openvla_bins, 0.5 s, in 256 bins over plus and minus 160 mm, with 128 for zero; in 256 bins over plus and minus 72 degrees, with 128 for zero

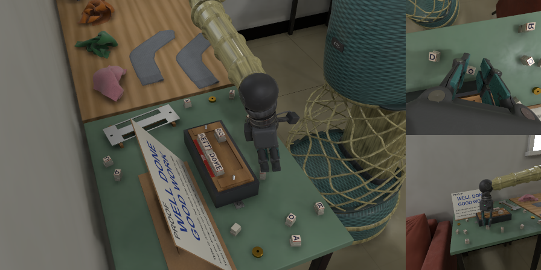R 177 68 1002, 23 71 67, -10 70 -71, 26. Camera 822, -2 -71 -70

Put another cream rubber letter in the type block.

129 131 131 128 127 127 59
